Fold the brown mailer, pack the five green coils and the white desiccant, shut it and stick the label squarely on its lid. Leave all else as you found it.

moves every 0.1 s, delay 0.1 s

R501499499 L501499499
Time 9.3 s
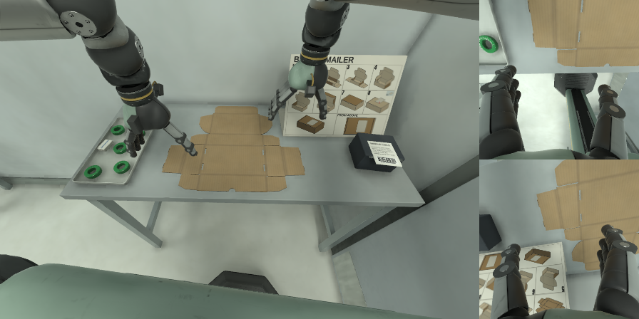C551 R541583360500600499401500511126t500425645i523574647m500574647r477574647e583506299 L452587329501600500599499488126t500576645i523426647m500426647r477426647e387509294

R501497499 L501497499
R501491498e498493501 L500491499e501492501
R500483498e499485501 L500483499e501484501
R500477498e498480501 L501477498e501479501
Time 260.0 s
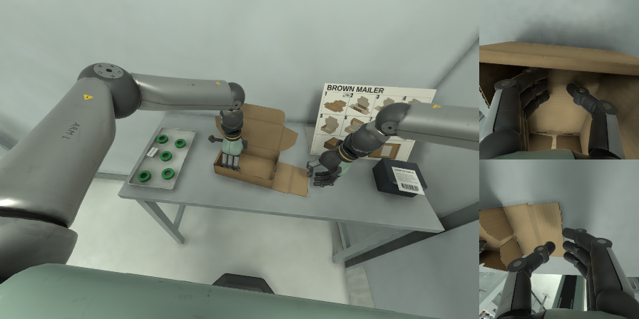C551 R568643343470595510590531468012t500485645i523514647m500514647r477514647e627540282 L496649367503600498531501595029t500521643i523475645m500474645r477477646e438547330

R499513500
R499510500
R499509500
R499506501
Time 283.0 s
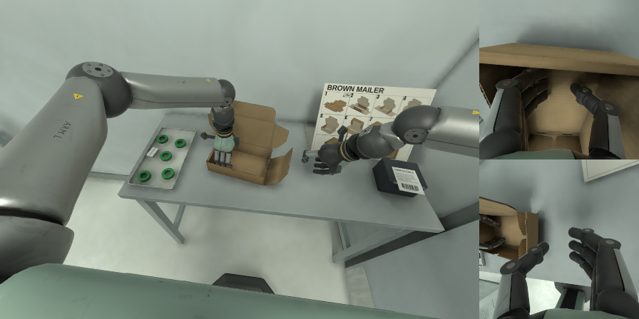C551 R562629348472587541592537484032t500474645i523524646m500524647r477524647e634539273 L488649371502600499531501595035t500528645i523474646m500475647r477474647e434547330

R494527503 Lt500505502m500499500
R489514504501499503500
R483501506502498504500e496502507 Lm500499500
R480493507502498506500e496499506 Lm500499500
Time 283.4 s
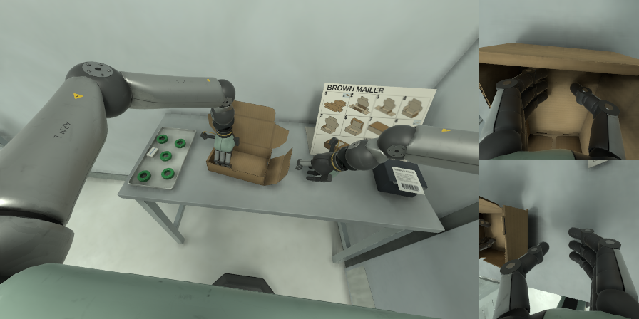C551 R558637349468585542590541486032t500474645i523524646m500524647r477524647e632544275 L488649371502600499531500595035t500527645i523474647m500474647r477474647e434547329

R480490507502498507500
R480488507503497507500
R480488508503497508500
R479491508502497508500
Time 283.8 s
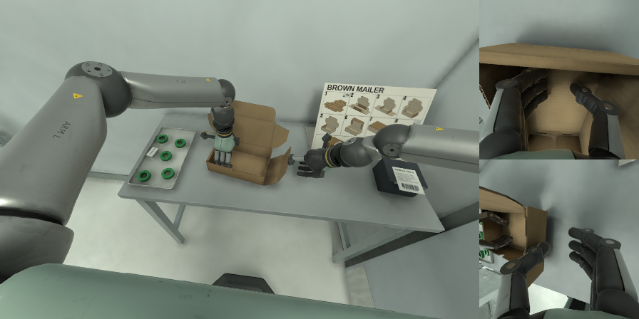C551 R549633352458580544586550492032t500474645i523524646m500524647r477524647e632544277 L488649371502600499531500595035t500527645i523473647m500474647r477474647e434547329

R478495508502497507500 Lt500506501
R476498509502497506500
R478499508502498506500
R486499505
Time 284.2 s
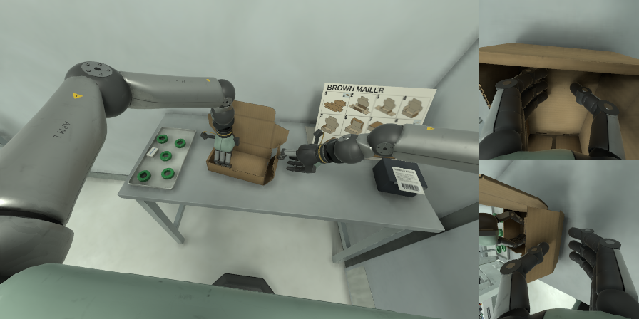C551 R539630356448574544581559497031t500475645i523524646m500524647r477524647e630547280 L488649371502600499531500595036t500527645i523474646m500474647r477474647e434547329

hold
hold
hold
Rt500499500 Li500486503
R498501501
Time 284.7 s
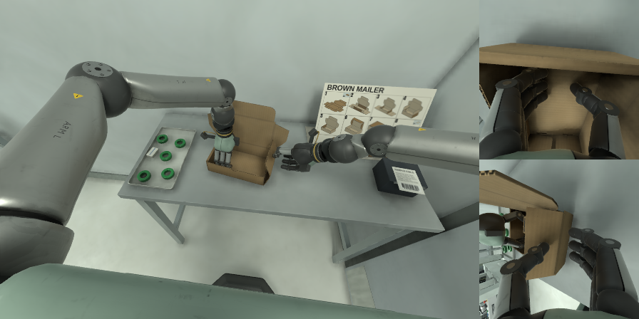C551 R537630356447572544580561497031t500475645i523524646m500524647r477524647e629547280 L488649371502600499531500595036t500527645i523474647m500474647r477474647e434547329

R491503505501500500500
R484506508502500499500
R481507510503500498500 Li500487504
R482508510503501496500e483501520 Lm500500501
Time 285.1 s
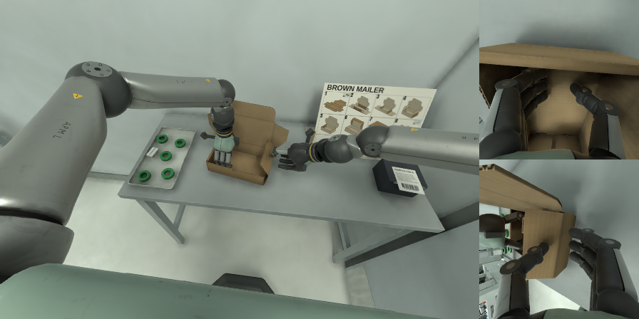C551 R532632359447571546580560499032t500474645i523524646m500524647r477524647e626549285 L488649371503600499531500595036t500527645i523473646m500474646r477474647e434547329

R485510510504503492500e480499522
R488511510505505489500e477499524
R492511508505506487500e475497524
R495509508506507486500t500500501
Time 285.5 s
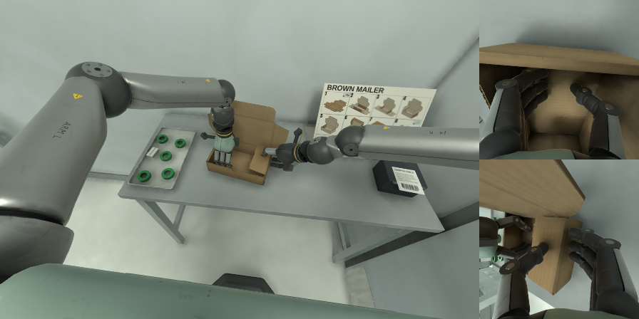C551 R527636363461575554588548498032t500474645i523524646m500524647r477524647e616548295 L488649371503600499531500595036t500527645i523474646m500474647r477474647e434547329

R498508507507507485500
R499508506506507486500
R499507505506508486500
R500506504506509486500t500502500
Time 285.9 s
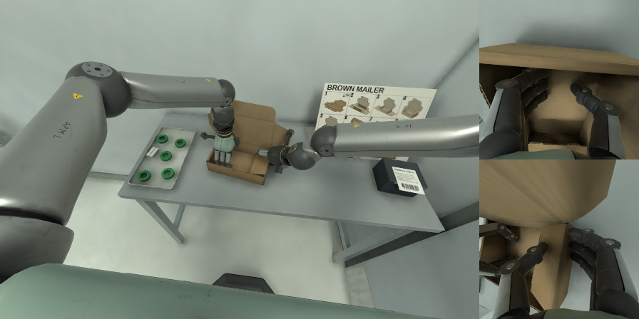C551 R527639366480575563595531493034t500473646i523524646m500524647r477524647e604547303 L488649371503600499531500595036t500528645i523474646m500474647r477474647e434547329

R500505504505510486500 Lm500499501
R501504504505510487500
R501504503505510487500t500502499
R501504502505510487500t500502499
